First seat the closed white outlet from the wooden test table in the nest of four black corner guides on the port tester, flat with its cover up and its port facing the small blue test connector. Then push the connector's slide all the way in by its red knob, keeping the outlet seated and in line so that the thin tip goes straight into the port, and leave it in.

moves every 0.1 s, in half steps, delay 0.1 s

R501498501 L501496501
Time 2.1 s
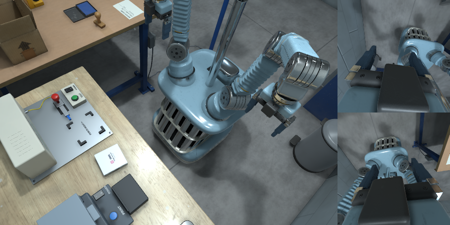C558 R504650435500600500435500576094e530633498 L589651339500600500435500576094e613634403

L493498501
L480502499499500501500
L458508495497502505500
L431514489494504508500
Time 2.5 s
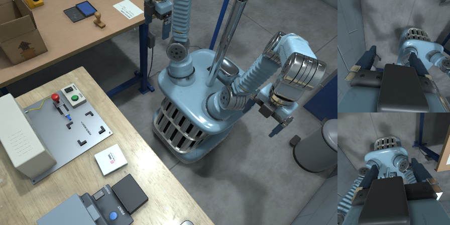C558 R504651435500600500435500576094e530633498 L587651339500600500435500576094e613634403

L407520484492504510500
L392524481492504510500
L386526481491504511500
L382526479491504511500
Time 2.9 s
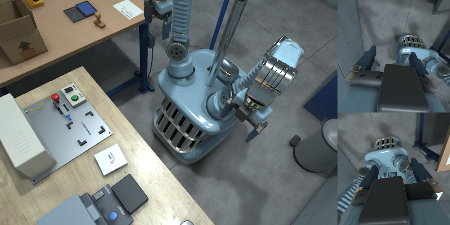C558 R504651435500600500435500576094e530633498 L567656335494600495437500578094e613634397

L381524481492504512500
L384524478491504514500
L382524479491504514500
L381524481491504514500
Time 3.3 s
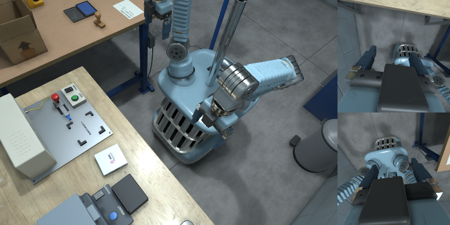C558 R504651435500600500435500576094e530633498 L544662331486598489439500579094e611638380

L379526479491506514500
L379526479491506514500e433540428
L381526481492504512500e424540439
L381526481492504512500e419538455
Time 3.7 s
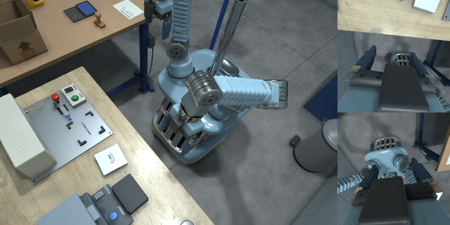C558 R504650435500600500435500576094e530633498 L520668327478596485442500581094e601646363

L382524479489504512500e415536469
L381524478489504512500e412538477
L385524480489504512500e412536485
L392524481492504512500e414536494
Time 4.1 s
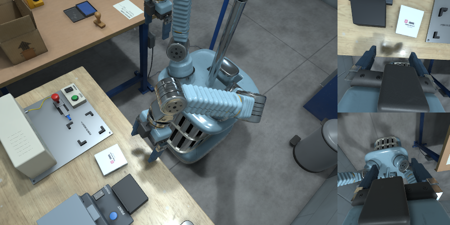C558 R504650435500600500435500576094e530633498 L496673323471594480444500583094e583654356

L407518484494504511500e425534500
L423514486492502510500e435530505
L445510490e452522506
L465506494496502504500e469514504
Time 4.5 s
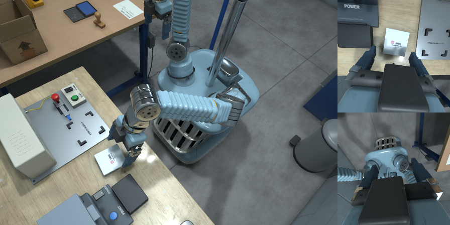C558 R504651435500600500435500576094e530633498 L478677320465591477446500584094e567661356

L482500498e484508503
hold
L500498500
hold
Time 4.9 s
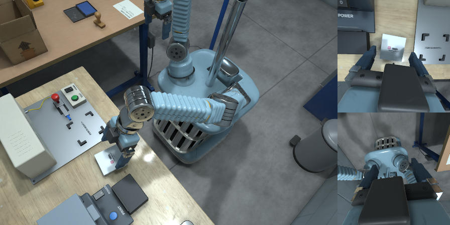C558 R504651435500600500435500576094e530633498 L474678319463590477446500584094e563663357

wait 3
L503494500
L504492502
L503494503
hold
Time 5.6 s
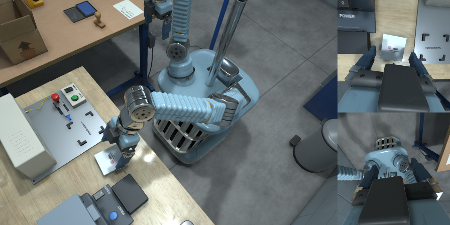C558 R504650435500600500435500576094e530633498 L475678319463590477446500584094e563662357

hold
L500498500
L499504499
L495514497
L493526495
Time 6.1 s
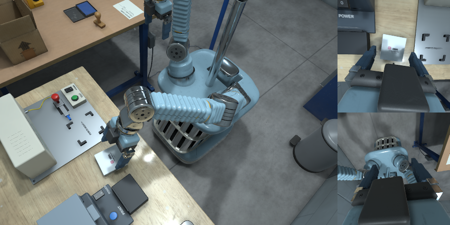C558 R504650435500600500435500576094e530633498 L474679319463590476446500584094e563663357

L492532494
L495534497
L497532500
L500524500
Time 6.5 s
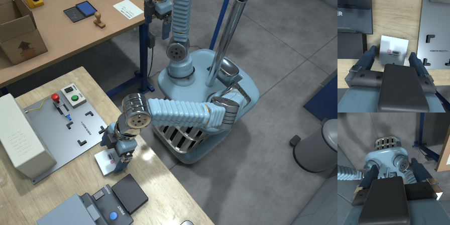C558 R504650435500600500435500576094e530633498 L473686318463590476446500584094e564664354

L501514501
L503506500
hold
L501496501500498500500
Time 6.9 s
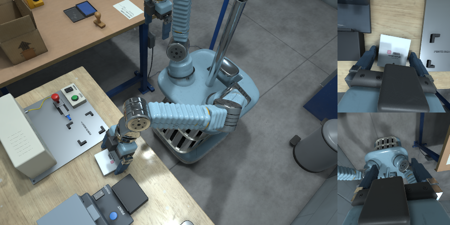C558 R504650435500600500435500576094e530633498 L473689318463590476446500584094e566664353

L501496501500498500460
L501496501500500500460
L501496501500500500460
L501496501499500501490
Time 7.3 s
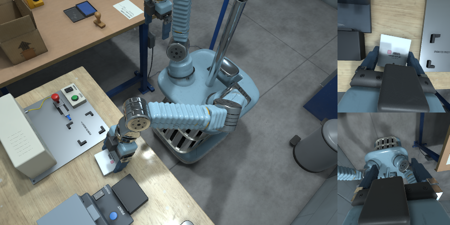C558 R504650435500600500435500576094e530633498 L473689318463590476446500584078e566664353

L500496503499500501490
L501496501500500500490
hold
hold
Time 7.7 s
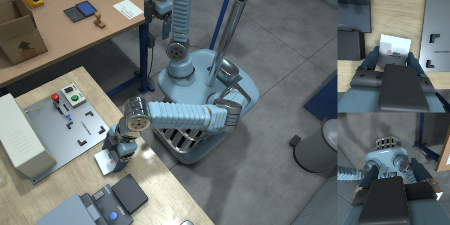C558 R504650435500600500435500576094e530633498 L473689318463590476446500584078e566664353

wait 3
R494500505494500505500 L501490501
R485502508491498511500 L501484501
R475506511485496519500 L504482504500508500500
R465510509479494524500 L507486507499516501500
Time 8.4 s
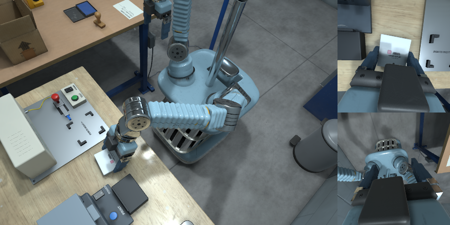C558 R503651435497600497434500575094e532633500 L473688318463590476446500584078e566664353

R460512501474492528500 L512488511500524503500
R460514485473490527500 L516492515501532501500
R460518458475486526500 L519496515500538500500e525508480
R460522434476482524500 L519498518500538500500
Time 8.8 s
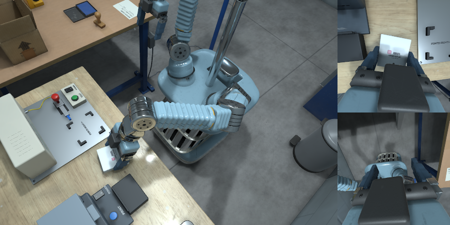C558 R495654435480596480430500572094e542635507 L475686320459590482460500592078e569663352

R464526412478478520500 L519498518500538500500
R471526399482478516500 L519498518500538500500
R479526393487478509500 L520498517500538500500
R485526387490478507500 L520498517501538499500
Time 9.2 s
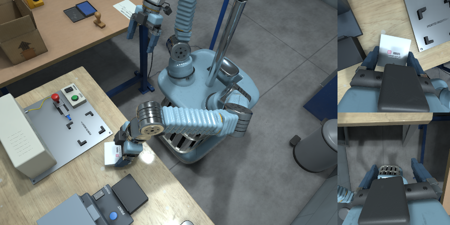C558 R488659419472589464421500562094e538635507 L478686323456590493486500599078e575665348

R490524390493478504500 L519496518501538499500
R493518396493480504500e323530447 L518498517500534500500
R496514399493482501500e342540429 L515502514500526500500
R501514402494482500500e391536418 L512504511500520500500
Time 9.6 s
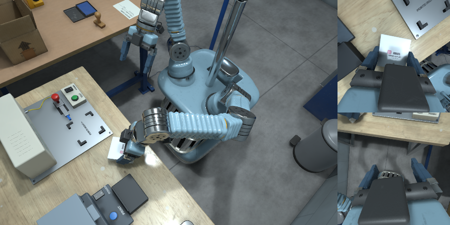C558 R485664400474587457414499551094e509637499 L482686325456590504509500600078e577666346

R502512418496486501500e430530425 L508506506
R501510438496488501500 L504506504500504500500
R501506459497492500500 L503504503
R500502476 L501502501
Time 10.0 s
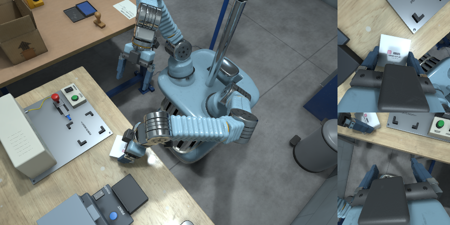C558 R485668382478585452409500541094e493643484 L483688327457590509521500598078e579667345

R501500489499498501500
L500498503
hold
hold
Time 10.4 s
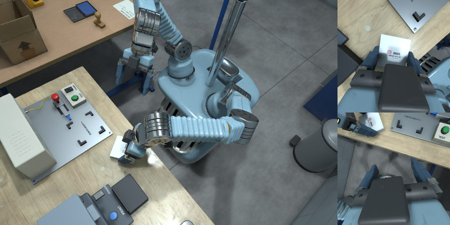C558 R485669377480585451408500538094e491644481 L484689327457590509521500598078e579667344

R501496501
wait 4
L499496501500500500516
hold
L501498501
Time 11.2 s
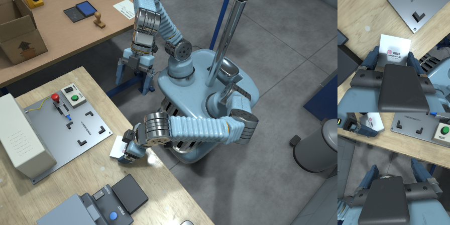C558 R485668376480585451408500538094e491644481 L483689327457590509521500598078e579667344

hold
L504492502
L506484500
R500498497 L514472498
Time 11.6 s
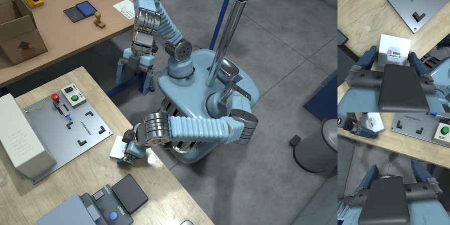C558 R485668376480585451408500538094e491644481 L483689327457590509521500598094e579667344

R501500486500498500500 L527460494
R502502466500496500500 L545452487e515490502
R502508439500492500500 L564456475
R502516415500488500500 L580462466
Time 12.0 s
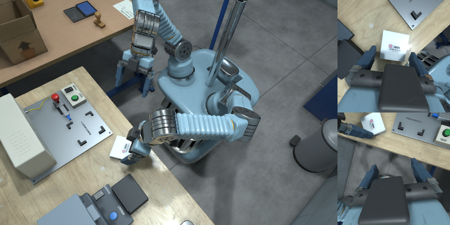C558 R485669373480585451407500537094e490646477 L489682326457590509521500598094e581665345

R504520400500486500500 L588466464
R504522394499486501500 L590468465
R504522397497488500500 L581472468
R502522409497490500500 L571476471
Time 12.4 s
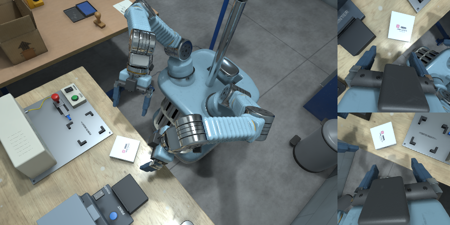C558 R485673354485585450404500528094e487653458 L505675318456590509521500598094e592662346

R501518426499492501500 L558480478e524500497
R501512448499494501500 L542482487
R502506466497496500500 L526488490
R501502483497498500500 L513492496
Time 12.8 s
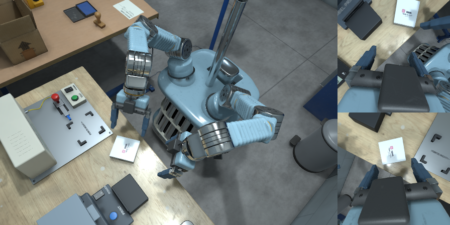C558 R485677339488585449403500523094e491660441 L517672313456590509521500598094e599661346

L507496499
hold
hold
hold
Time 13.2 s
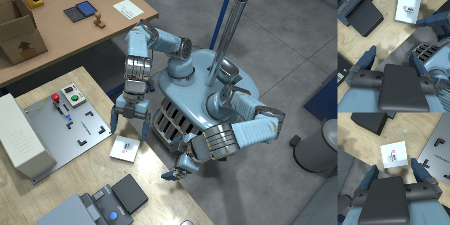C558 R486678335489585448402500521094e492661439 L520671312457590509521500598094e600661346

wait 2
R498494504
hold
R498494504
hold
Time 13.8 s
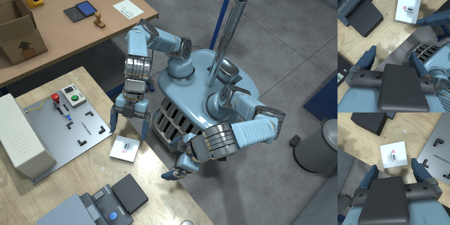C558 R485678336489585448402500522094e492661439 L519671312457590509521500598094e600661346

hold
R501498501
R499502493
R495510483
R492520473
R489528467500498500500
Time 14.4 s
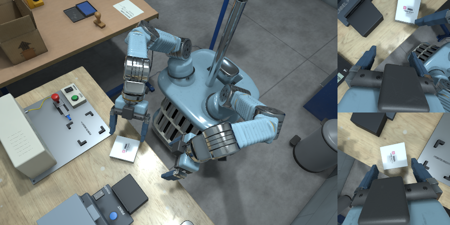C558 R485679335489585448402500522094e492662437 L519671312457590509521500598094e600661346

R493532474
R496534487e485520492
R499526499e480512505
R500520503e486508505
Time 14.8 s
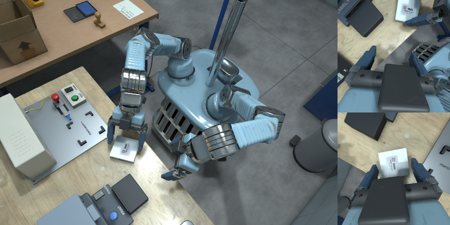C558 R483686328489585448402500521094e492666433 L519671312457590509521500598094e600661346

Re494504503
hold
hold
R500498503500500500460
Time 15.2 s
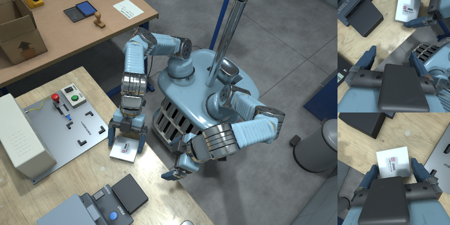C558 R483689328489585448402500521094e490667434 L519671312457590509521500598094e600661346

R500498503500500500460
R500498503500500500460
R500496503500500500490
R500496503500500500490
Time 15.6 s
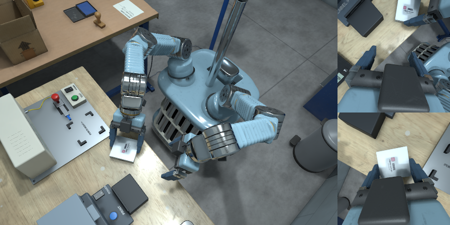C558 R483689328489585448402500521083e490667434 L519671312457590509521500598094e600661346

R500496503500500500490
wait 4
R501484501
R497472503499502501500
R485464511499508501500
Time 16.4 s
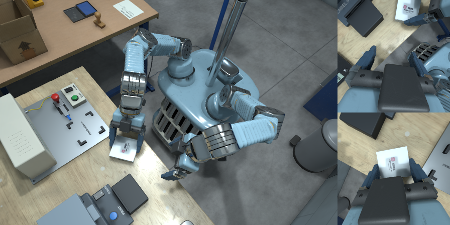C558 R483687328489585448402500521083e491667434 L519671312457590509521500598094e600661346

R465462521500518500500
R443474529500530500500
R429488537500538500500
R420496542500542500500
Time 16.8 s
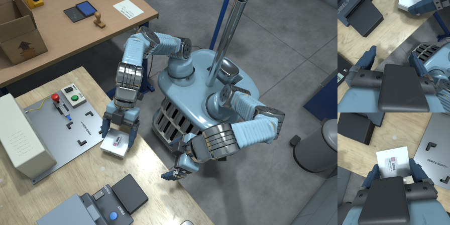C558 R475682332481585451406500535083e493665434 L519671312457590509521500598094e600661346

R418496544500542500500
R418496544500542500500
R421496544500540500500
R428498540500538500500
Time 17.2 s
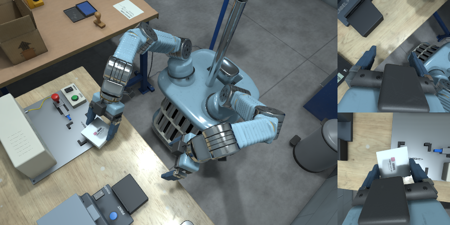C558 R460682340470585457419500558083e491663438 L519671312457590509521500598094e600661346

R440498535501532501500e492512494
R459502523501522501500
R478508514500512500500
R493506507
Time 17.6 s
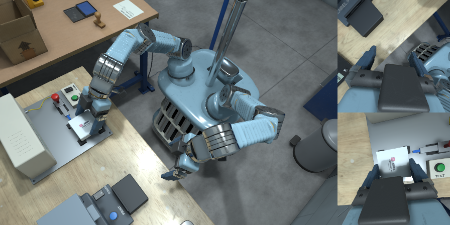C558 R447683346461585466434500575083e489664438 L519671312457590509521500598094e600661346

hold
R501498501
R501498501
hold
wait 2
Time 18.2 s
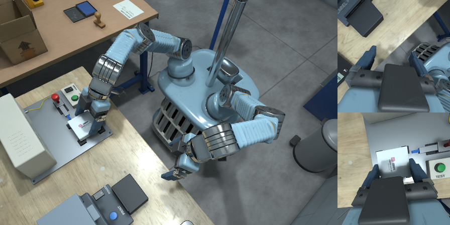C558 R447684347460585466435500576083e488665438 L519671312457590509521500598094e600661346

hold
R503498503
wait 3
R500500503
R501502504
R501506504
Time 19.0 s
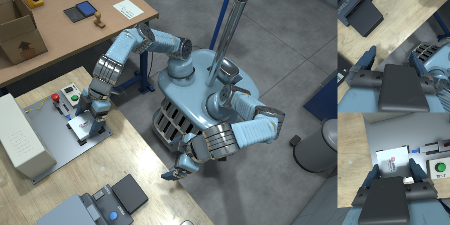C558 R447684347460585466435500576083e488664439 L519671312457590509521500598094e600661346

R503506503
R501506501
R500506503
R500504503
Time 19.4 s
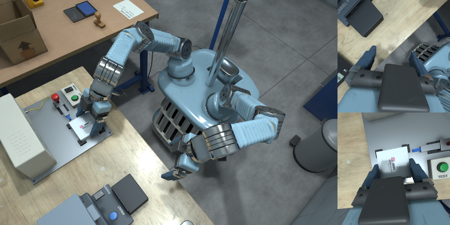C558 R448686347460585466435500576083e487664440 L519671312457590509521500598094e600661346

R500502503
hold
hold
R500498503500500500511
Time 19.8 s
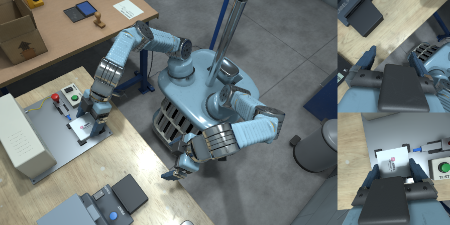C558 R447687347460585466435500576083e486664441 L519671312457590509521500598094e600661346

hold
hold
hold
R501492504
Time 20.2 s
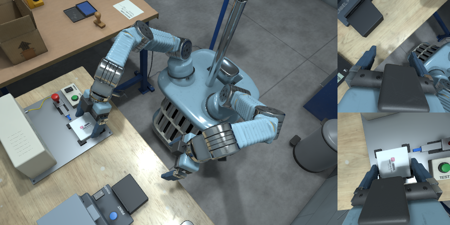C558 R447687347460585466435500576094e486664441 L519671312457590509521500598094e600661346

R504482507
R508464512
R511446515
R496444525
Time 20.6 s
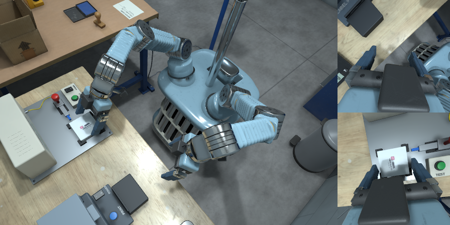C558 R448683348460585466435500576094e487663441 L519671312457590509521500598094e600661346

R468456542497500503500
R439470558496500504464
R421476568497500505500
R418480568497500505500
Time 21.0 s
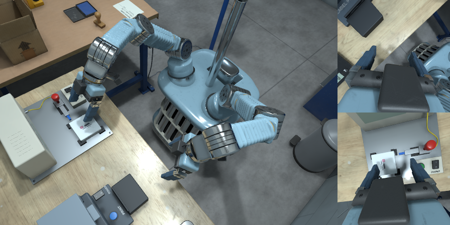C558 R440675356459584464435500576081e487660446 L519671312457590509521500598094e600661346

R420482566496500504500
R429488556496500504500e469504541
R438500539
R451516520499500501500
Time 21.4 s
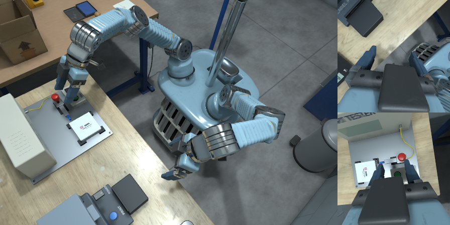C558 R427672367456582462435500576058e481659456 L519671312457590509521500598094e600661346

R463528501499500501500
R476530492
R485524492
R492512497
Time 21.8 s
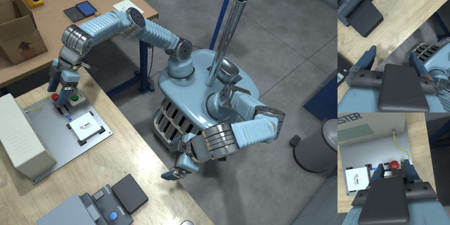C558 R418678368456581462435500576058e477662457 L519671312457590509521500598094e600661346

hold
hold
R501496501500500500460
R500496503500500500460
